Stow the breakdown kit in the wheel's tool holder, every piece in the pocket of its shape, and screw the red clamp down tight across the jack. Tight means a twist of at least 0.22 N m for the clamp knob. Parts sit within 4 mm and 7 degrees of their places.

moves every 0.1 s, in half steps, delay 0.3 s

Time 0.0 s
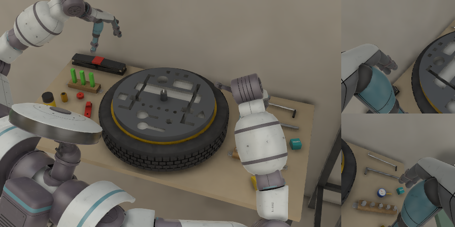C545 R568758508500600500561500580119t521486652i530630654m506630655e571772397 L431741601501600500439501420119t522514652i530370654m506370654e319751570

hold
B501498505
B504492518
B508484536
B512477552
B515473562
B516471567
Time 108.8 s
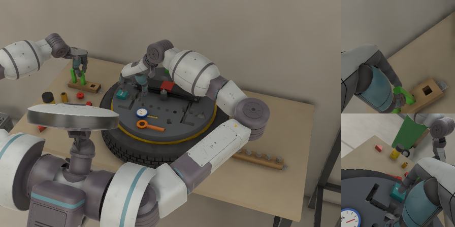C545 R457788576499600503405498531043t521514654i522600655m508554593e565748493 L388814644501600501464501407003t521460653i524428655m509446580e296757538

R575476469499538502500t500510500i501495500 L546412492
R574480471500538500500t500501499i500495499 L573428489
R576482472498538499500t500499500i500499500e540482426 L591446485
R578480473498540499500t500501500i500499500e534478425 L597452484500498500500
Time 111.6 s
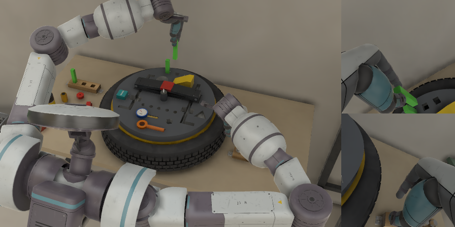C545 R562805536500600501562499578018t521531653i523585655m508554593e595754409 L503756622500600500469500405004t521460653i524427655m509444579e385722562

R504532498501502498500 L498526499
hold
hold
hold
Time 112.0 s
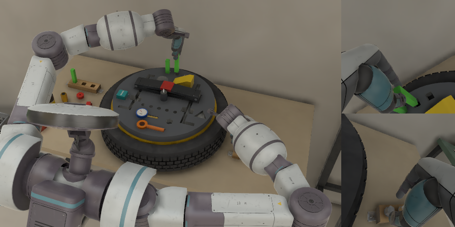C545 R569818533500600501574500567018t521531653i523585655m508554593e595757408 L504772622501600500469501405004t521460653i524427655m509444579e384729564

hold
hold
R500502500 L502502501503494499500
R498506499 L502506501503486499500
R499512497 L502508501503486499500
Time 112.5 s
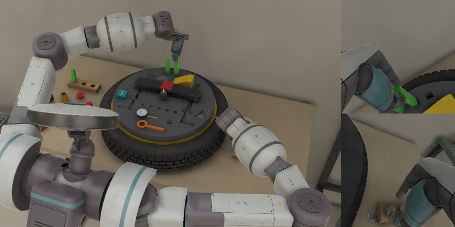C545 R569820533501600501574499567018t521531653i523585655m508554593e595757408 L504773622501600500469501405004t521460653i524427655m509444579e384730564

R501512498499500502500 L502510501
R500512500 L500512500502498501500
R499510502 L500512500
R500510500 L500512500
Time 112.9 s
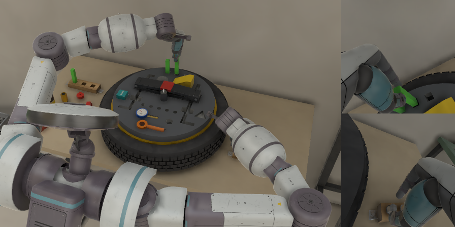C545 R569821533501600501574499567018t521531653i523585655m508554593e595757408 L505774622502600502475502403004t521460653i524427655m509444579e385730564

R500510500 L500510500
R500512500 L500510500
R500512500 L500510500
R500512500 L500512500
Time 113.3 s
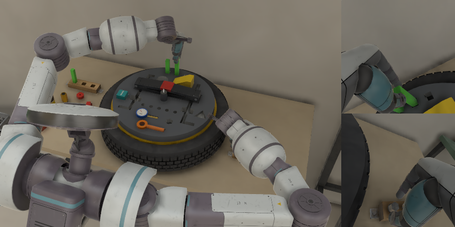C545 R569823533500600500574500567018t521531653i523585655m508554593e595758408 L505777622501600503476503403004t521460653i524427655m509444579e385731564

R500512500 L500512500e500500500
Re499498502 L500512500e498498496
L498512499
R500498500 L498510499
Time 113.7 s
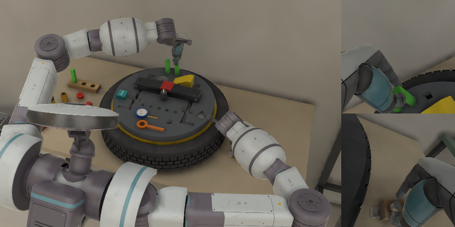C545 R569826533500600500574500567018t521531653i523585655m508554593e595758408 L505779622501600503476503403004t521460653i524427655m509444579e385732564

L500512500
L502508501
hold
hold
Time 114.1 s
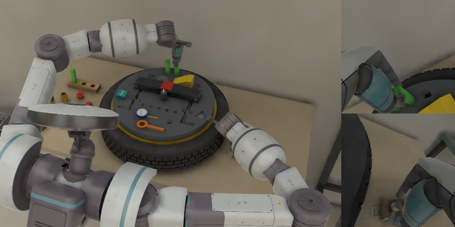C545 R569826533500600500574500567018t521531653i523585655m508554593e595758408 L504782622501600503476503403004t521460653i524427655m509444579e385732565

Lt503486496i502515495
Rt500503500i500497500 Lt501494498i501507498
Rt500507500i501493500 Lt500501500i500499500
Rt500510500i501490500
Rt500510500i501489500 Li500499500
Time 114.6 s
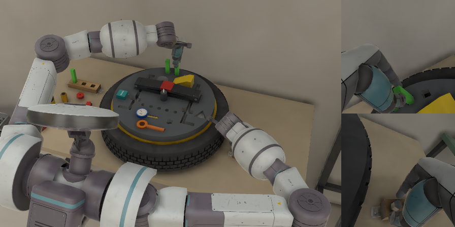C545 R569827533500600500574500567018t521531653i523585655m508554593e595758408 L505782622501600503476503403004t521460653i524427655m509444579e385733565

Rt500499500i500499500 Lt500501500
Rt501504498i501495498m500500498 Lt501502500i500498500
Rt501511496i502490496m500499496 Lt500506500i499494500m500501502
Rt501515495i502486495 Lt500506500i499492499m500499505
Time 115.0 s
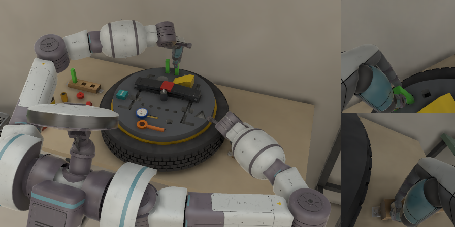C545 R569826533500600500574500567005t521540653i524576655m508554593e595758408 L505782622501600503476503403006t521462653i524425655m509444579e385733565

Rt501514496m500500496 Lt500503500i499495499m500500506
Rm500500496 Lt500499500m500503507
Rm500500496 Lm500502508
Rm500500496
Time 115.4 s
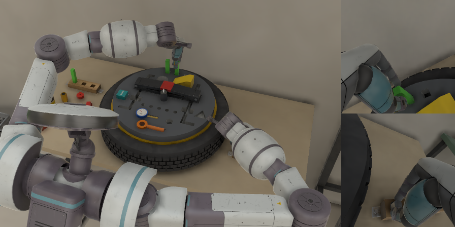C545 R569827533500600500574500567003t521541652i524574654m509554589e595758408 L505783622501600503476503403015t521467653i523419655m509444582e385733565

R500484500m500500496 L500484500m499499504
R500460500 L500462500m499499503
R497428501t502513496m500500496 L498434499
R495406502 L494414499500502500500t500502500i500499500m500500501e500458488
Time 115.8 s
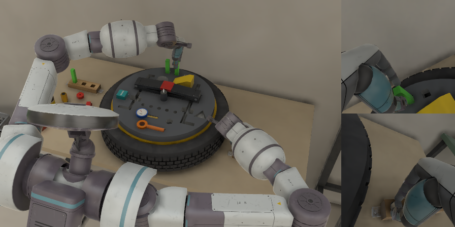C545 R569827533500600500574500567003t521541652i524574654m509554584e595758408 L505783622501600503476503403013t521466653i523418654m509446591e385733565

R474402509e502474517 L466432499500510500500t500505500i499495500
R451408518m500501498e500468544 L430474497500520500500t500507500i499494500
R430418527e497464563 L403516500500528500500t500505500
R418426531e496464576 L395536503497532501500
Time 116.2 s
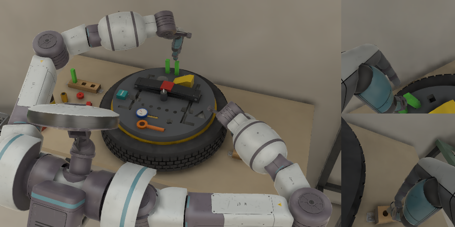C545 R569811533500600501574500567003t521541652i524574654m509554580e595756408 L504768622501600503475503403014t521466653i523418654m508446593e385728563

R415430532e493460581 L396540501497532501500
R416436531e486456589 L399538496497532501500
R411446532e483454591 L397538495497532501500
R402456534e476456599 L396536496497532501500
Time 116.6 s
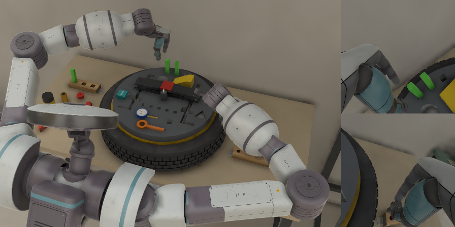C545 R554794539500600501574500567003t521541652i524574654m509555579e595749419 L484771622501600503456503410022t521472653i522412655m508446593e365729564

R398472539e471460603 L395538498497532501500
R395482539e466462605 L397540499497532501500
R396486538e461468605 L398538497497532501500
R396488538e455468603 L398538497498532499500
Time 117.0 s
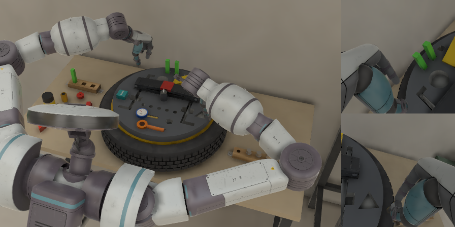C545 R534784545500600501574500567003t521541652i524574654m509555579e592740437 L463778621501600503437502423022t521472653i522412655m508446593e341737561

R396490538e448470604 L398536497498532499500
R394490537e443470601 L398538497497532501500
R395490539e438472598 L398538497499532502500
R396490538e432476595 L398538497499532502500
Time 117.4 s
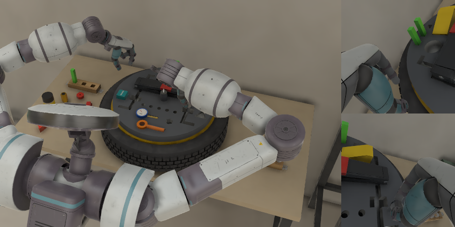C545 R513781553500600500574500567003t521541652i524574654m509555579e584733459 L442786621501600502420502439023t521472653i522412655m508446593e321745554

R396490538t503513496m500501500e427478592 L398536497497532501500
R394490537e423478587 L400536498497532501500
R399498537e420486584 L399536500497532501500
R404512535e425494575 L398538497497532501500
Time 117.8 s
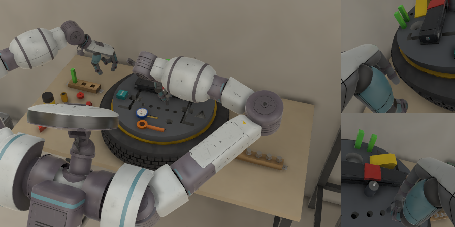C545 R490779561500600500574500567003t521541652i524574654m509555579e571727480 L421794620501600502409502460023t521472653i522412655m508446593e306752546

R431532525e441490552 L398536497497532501500
R464546512e469484522 L400536498499532502500
R491536504e489484503 L400536498499532502500
R501516498e499492497 L401536497499532502500
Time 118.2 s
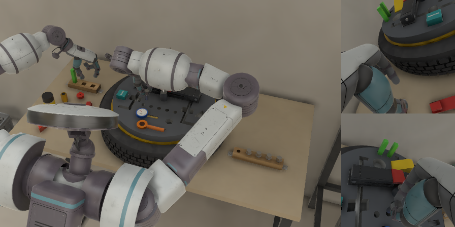C545 R469780568500600500574500567004t522541652i524574654m509556579e555724498 L399802620501600501402501482023t521472653i522412655m508446593e296758538

Re500502500 L408544496499530502500
R500500500 L416554498496526502500
L443560500496518502500
L469558501
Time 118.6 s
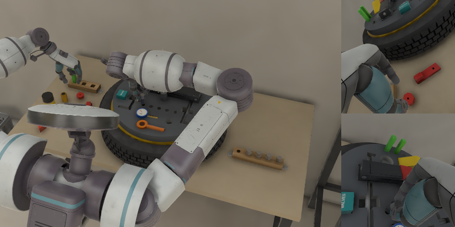C545 R467786569500600500574500567004t522541652i524574654m509556579e550721501 L378809619501600502400501505023t521472653i522412655m508446593e290761532

L491540500501502503500
hold
hold
L500500500
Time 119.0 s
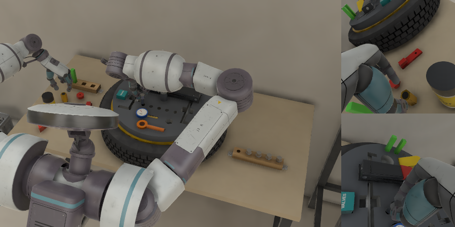C545 R467786569500600500574500567004t522541652i524574654m509556579e550722501 L368821619501600500401501515023t521472653i522412655m508446593e288765531

hold
hold
hold
R499500502
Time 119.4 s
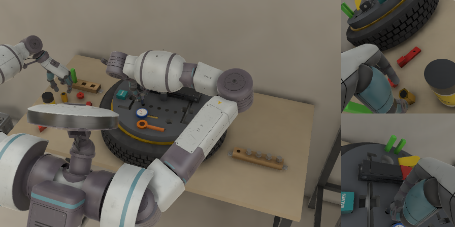C545 R467786569500600500574500567004t522541652i524574654m509556579e550722501 L368822619500600501401500516023t521472653i522412655m508446593e288766530

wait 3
R501502498501502498500 L500502500498502499500
R502506497 L500506500
R501510498503502499500 L498510499
R503512499 L499512497
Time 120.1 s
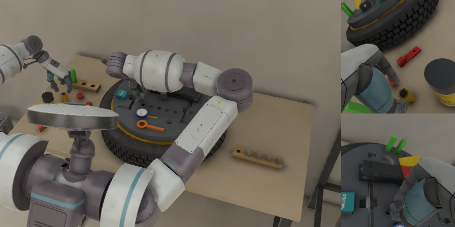C545 R467786570500600500574500567004t522541652i524574654m509556579e550722501 L368822619500600501401500515023t521472653i522412655m508446593e288766530

R501512498 L501510498
R501512498 L500510500
R500510500 L500510500
R500510500 L500510500
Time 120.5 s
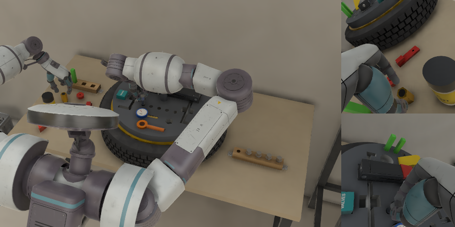C545 R467788569500600502575499566004t522541652i524574654m509556579e550723501 L368824619500600500401500516023t521472653i522412655m508446593e288766531

R500510500 L500510500
R500512500 L500510500
R500512500 L500510500
R500512500 L500510500
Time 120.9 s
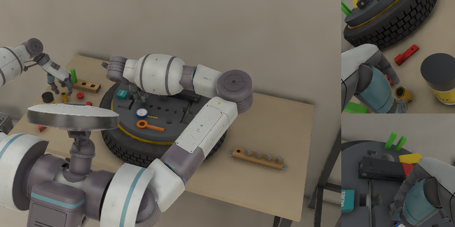C545 R467790569500600502575499566004t522541652i524574654m509556579e550724502 L368826619500600500401500516023t521472653i522412655m508446593e288767531

R500512500e495496502
R500510500e495496502
R498506499e499502502 L500500500
hold
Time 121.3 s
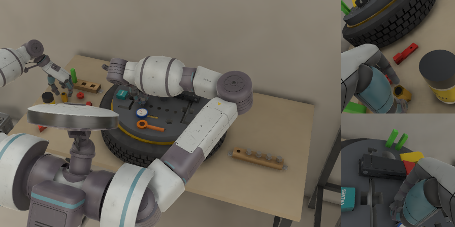C545 R467793569500600502575499566004t522541652i524574654m509556579e551726502 L368828619500600500401500516023t521472653i522412655m508446593e288768531

hold
hold
Rt502512497i502489497 Lt500498500
Rt501505499i501495499 Lt500494500i500503500
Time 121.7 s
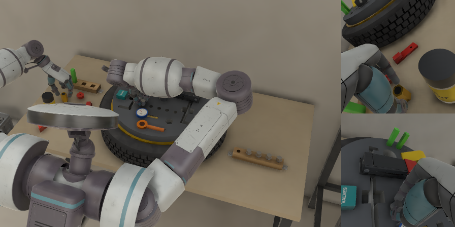C545 R467794569500600502575499566004t522541652i524574654m509556579e550725502 L368828619500600500401500516023t521472653i522412655m508446593e288768531

Rt500499500i500501500 Lt500491500i501507500
Lt500489500i501510500
Rt500499500 Lt500496500i501511500
Ri499501500 Lt500501500i500504500
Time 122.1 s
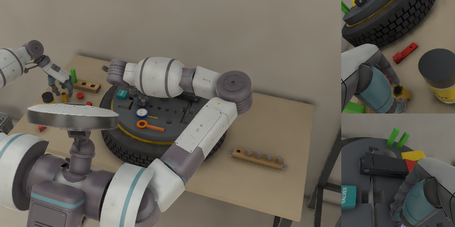C545 R467794569500600502575499566004t522541652i524575654m509556579e550725502 L368828619500600500401500516019t521469653i522413655m508446593e289768531

Rt500498500i499502500 Lt501496499
Rt500497500i499503500 Lt501488497i501507497m500500497
Ri500502500 Lt502482495i502513496m500501496
Ri500502500m500500502 Li502514495
